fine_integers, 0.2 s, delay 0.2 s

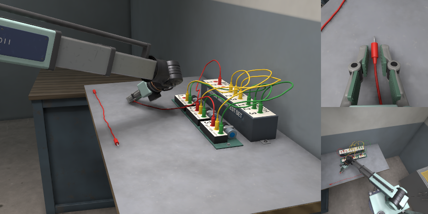R 596 485 19, -43 70 -57, 85 52 0, 19. Base. Camera 343 -805 478, 25 90 -35, 96 -27 0
59609,48452,1907,-10947,-19519,-5726,1880,0,0,0

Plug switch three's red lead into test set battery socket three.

59607,48594,1653,-10970,-19518,-5685,981,2,0,0
